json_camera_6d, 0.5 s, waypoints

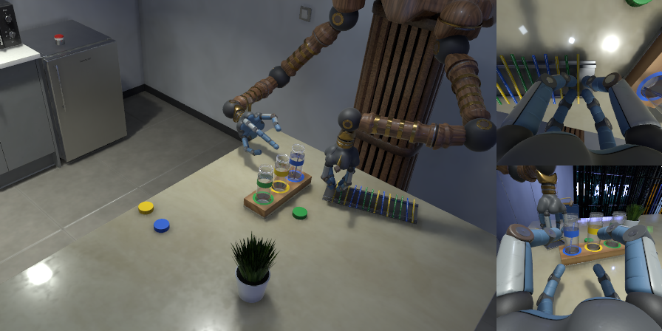R 78 -102 1856, 53 52 -67, -64 76 8, 97, tips 0 -58 179, 59 0 179, 0 58 179, -59 -1 179. L 333 71 1764, -5 81 58, -90 21 -38, 21, tips 0 21 179, 20 0 179, 0 -20 179, -20 0 179. Base. Camera 1123, 6 -81 -58
{"right": {"position": [0.078, -0.102, 1.856], "rotation": [-0.553, -0.389, -0.737, -0.641, 0.763, 0.078], "gripper": 0.097, "thumb": [0.000, -0.058, 0.179], "index": [0.059, 0.000, 0.179], "middle": [0.000, 0.058, 0.179], "ring": [-0.059, -0.001, 0.179]}, "left": {"position": [0.333, 0.071, 1.764], "rotation": [0.429, 0.545, -0.720, -0.901, 0.210, -0.378], "gripper": 0.021, "thumb": [0.000, 0.021, 0.179], "index": [0.020, 0.000, 0.179], "middle": [0.000, -0.020, 0.179], "ring": [-0.020, 0.000, 0.179]}, "base": [0.000, 0.000, 0.000]}

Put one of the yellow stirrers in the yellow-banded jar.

{"right": {"position": [0.078, -0.102, 1.856], "rotation": [-0.553, -0.389, -0.737, -0.641, 0.763, 0.078], "gripper": 0.098, "thumb": [0.000, -0.059, 0.178], "index": [0.059, 0.000, 0.178], "middle": [0.000, 0.059, 0.179], "ring": [-0.059, 0.000, 0.179]}, "left": {"position": [0.330, 0.093, 1.775], "rotation": [0.429, 0.547, -0.719, -0.901, 0.205, -0.383], "gripper": 0.021, "thumb": [0.000, 0.020, 0.179], "index": [0.020, 0.000, 0.179], "middle": [0.000, -0.020, 0.179], "ring": [-0.020, 0.000, 0.179]}, "base": [0.000, 0.000, 0.000]}
